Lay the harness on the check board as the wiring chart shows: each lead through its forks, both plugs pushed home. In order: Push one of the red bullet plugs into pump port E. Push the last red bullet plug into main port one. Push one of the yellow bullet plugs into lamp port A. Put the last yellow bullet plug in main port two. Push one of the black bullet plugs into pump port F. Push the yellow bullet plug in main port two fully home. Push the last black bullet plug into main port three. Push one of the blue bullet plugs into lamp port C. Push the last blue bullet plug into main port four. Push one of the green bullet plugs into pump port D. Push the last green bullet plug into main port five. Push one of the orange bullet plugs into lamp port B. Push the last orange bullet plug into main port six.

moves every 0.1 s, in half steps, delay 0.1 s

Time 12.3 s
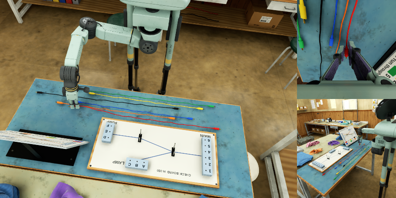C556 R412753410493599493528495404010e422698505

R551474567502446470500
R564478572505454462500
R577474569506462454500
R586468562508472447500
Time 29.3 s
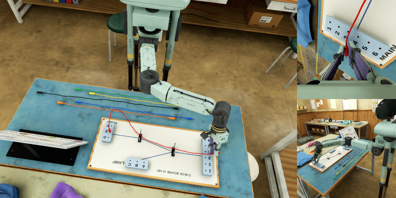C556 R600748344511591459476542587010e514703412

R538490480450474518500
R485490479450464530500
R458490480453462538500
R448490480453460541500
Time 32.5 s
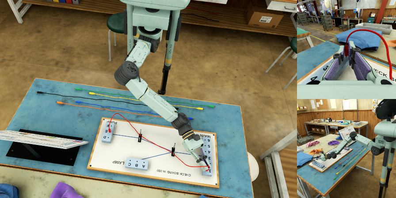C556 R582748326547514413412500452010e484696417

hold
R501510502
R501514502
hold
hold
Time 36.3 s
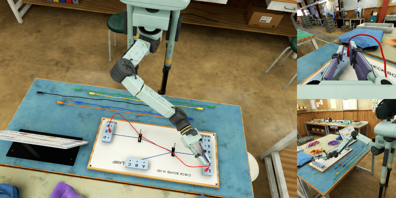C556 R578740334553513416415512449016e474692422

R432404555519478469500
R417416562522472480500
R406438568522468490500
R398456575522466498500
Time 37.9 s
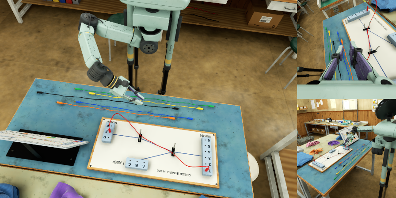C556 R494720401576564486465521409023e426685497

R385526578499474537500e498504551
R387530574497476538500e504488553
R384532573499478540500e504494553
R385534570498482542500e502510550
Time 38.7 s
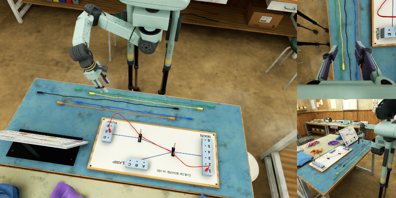C556 R449733428533595498483504402050e427686517

R403538542501492546500e517482540
R422538535503494539500e504510527
R446540523503496529500e495528519
R470534511501498517500e496520511
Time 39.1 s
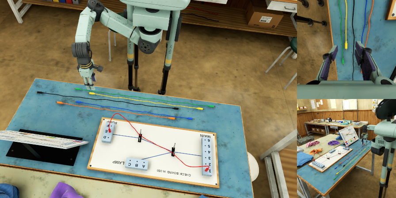C556 R431740436504600500487500401050e430685526

R490522503e498508504
R500512500e499504498
hold
R502502499
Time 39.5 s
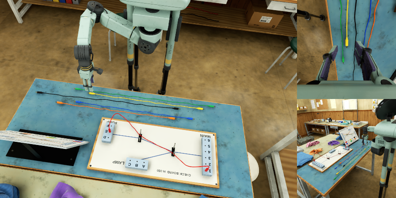C556 R429745437499600500488500401050e429688527

hold
hold
hold
R515526496500500500469
R530554489500500497500
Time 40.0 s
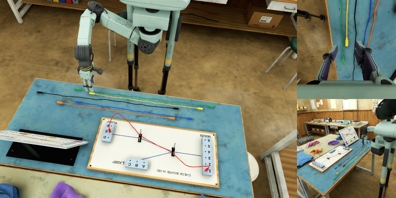C556 R429745437499600500488500401050e429688527

R534568485
R530570489
R519558495499500498500
R507540499
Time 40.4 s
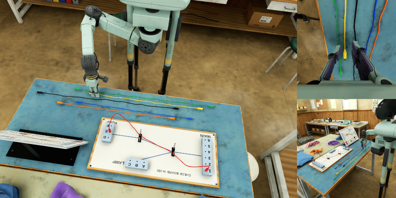C556 R436761434500600500488500401022e426694524

R500520500
R500506500
R501500504
R500500510
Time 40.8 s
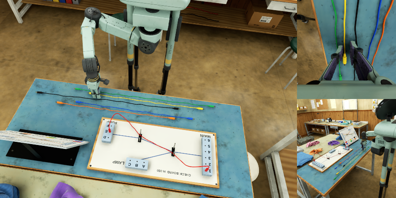C556 R436763435500600500488500401019e426696524

R489500512
R477500506500500503500
R471498503502500512500
R476498502504500520500
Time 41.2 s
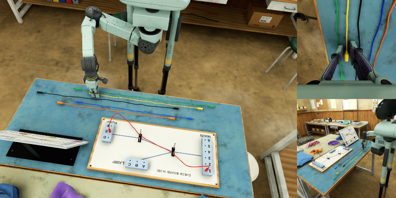C556 R432763436497600500488500401019e427695526

R488498502503500516500
R496500501
hold
hold
R500500500500500500481
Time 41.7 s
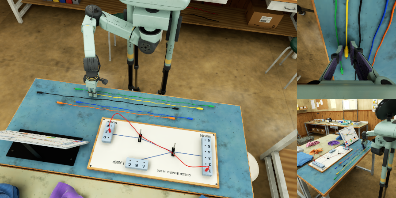C556 R431763437490600501488500401019e427693525

hold
hold
hold
hold
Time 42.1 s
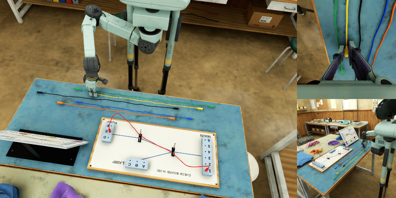C556 R431763437490600501488500401011e427693525

hold
hold
hold
hold
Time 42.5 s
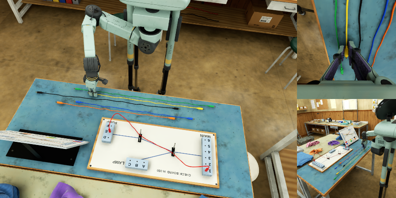C556 R431763437490600501488500401010e427693525

hold
R511480504501494492500
R528458509504486479500
R544432510504480466500
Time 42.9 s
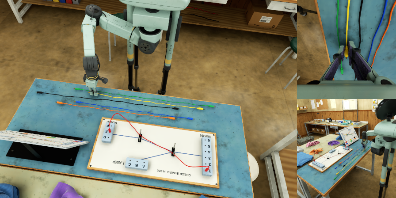C556 R434758437496600502493501400010e427693526

R557416510504478458500
R569406506506480454500
R576400498507484451500
R585398485505490452500
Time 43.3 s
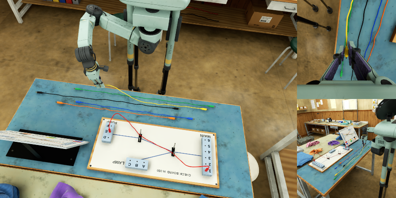C556 R445742439523597505506504400010e427693526

R589404474503498453500
R595408462502502455500e491494451
R597414452498506456500e492496452
R601420444492508458500e492506455
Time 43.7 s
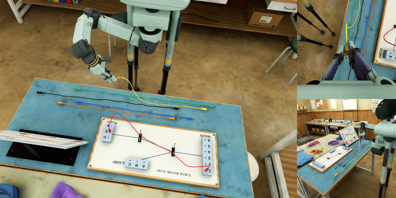C556 R467720431555583506508502400010e425691515

R602426438486508457500e490518459
R602432435478508456500e488532463
R601440434472508459500e487544464
R602448435464506459500e487556464
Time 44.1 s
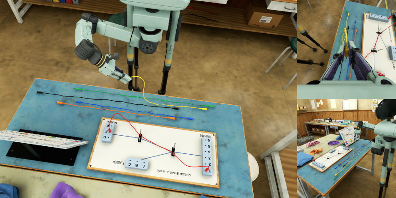C556 R485707420575566495503489401010e424694508

R600456437458504464500e488560463
R602466438452502469500e490566459
R600476439447504473500e495564455
R600486432447510476500e498560456
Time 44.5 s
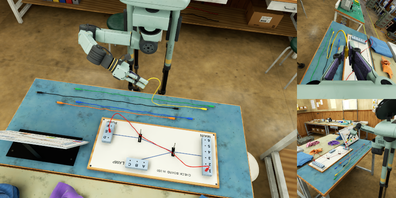C556 R509698405588540475495455411010e421708497

R595496423450518479500
R583512409459530482500
R569524401471538480500
R553538403481542477500
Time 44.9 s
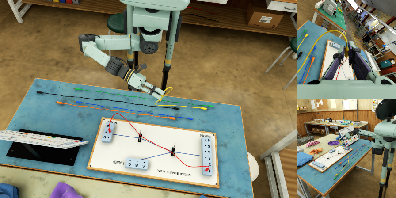C556 R527700386585518450473434430010e422713486

R542552409490544472500
R531566418497546471500e534366444
R518576424504546473500
R496578419509552480500e561400407
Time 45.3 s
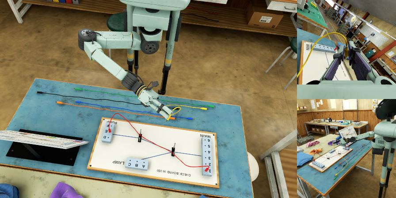C556 R534711370570501429444439444010e425699478

R476572416513556484500e554458408
R460562416516562485500e549490408
R453548420516562482500
R449532428515560477500
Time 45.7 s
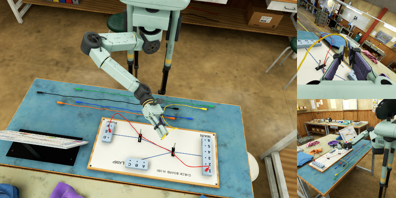C556 R527725351532502405416455470010e438689455

R450522435514560473500
R453520445513560469500
R458520452509560464500
R461524462508558462500
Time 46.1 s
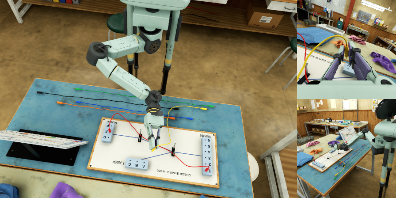C556 R517729339492508401403477506010e447695441

R465530472505558465500
R471532480499554470500
R478534489491550479500
R486540496490536488500
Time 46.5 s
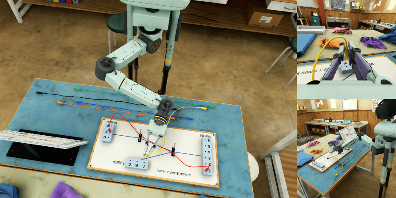C556 R511735334462513408408496538010e455704431

R497546500492518496500
R500540500
R500524500
R500510500500498500500
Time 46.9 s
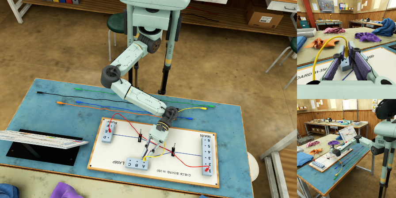C556 R510743334451510413413501549010e462713425

R503504500
hold
hold
hold
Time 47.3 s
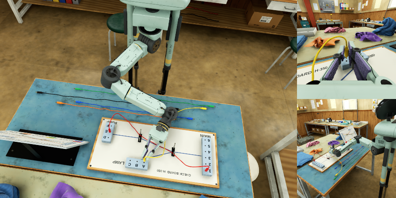C556 R511744334452510413412501548010e462713426

R499506498
R499514498
R499516498e502500499
R500514500
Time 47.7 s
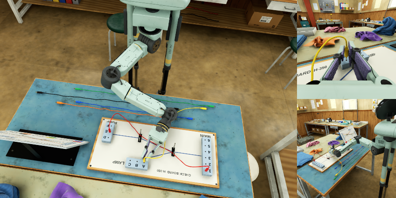C556 R510746334452510413412501548010e462714425

R500512500
R500512500
R500514500
R500518500503500500500
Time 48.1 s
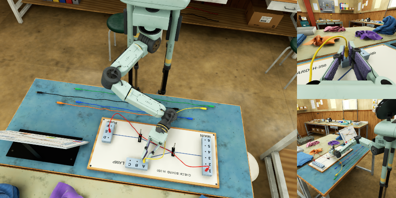C556 R510748334452509413412501548010e462715425

R500522500
R500526500
R500530500
R500532500
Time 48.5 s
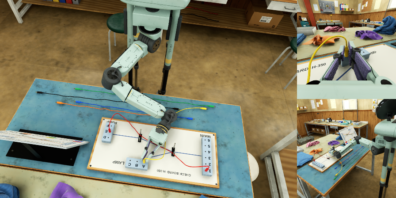C556 R511750334452508413412500548010e463716425

R500524500
hold
hold
R500510500
R500496500
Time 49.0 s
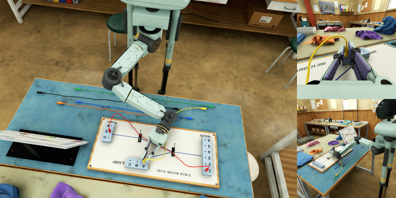C556 R511750334452508413412500548010e463716425

R500494500
hold
hold
R500498500
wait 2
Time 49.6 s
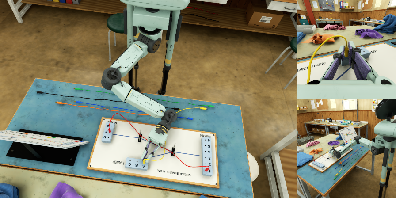C556 R510750334452511413412500548010e463716425

hold
R501498502500500500510
R501498502500500500506
hold
R500502500
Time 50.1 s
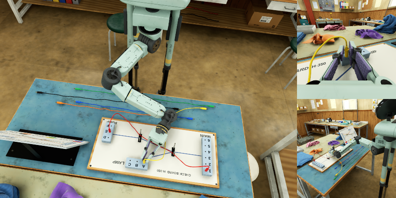C556 R511749334452511413412500548017e463716425

R503496507500498500500
R513480526500496497500
R521458542502490493500
R529434551509478485500
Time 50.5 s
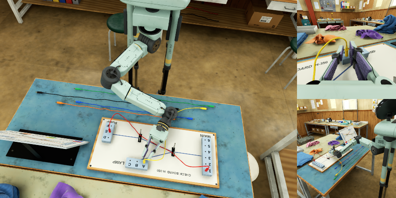C556 R513747337454512412411501546017e462715426

R533424556515468475500
R532442559526464466500
R532466559535466461500
R536480563542472456500
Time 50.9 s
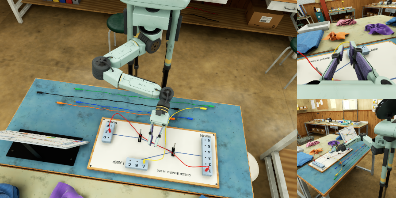C556 R519734349479532408405514527017e450708435

R543488568546482455500e468504534
R552492574550492457500e495498507
R560494577552502463500e516494482
R564498579553512467500e538492461
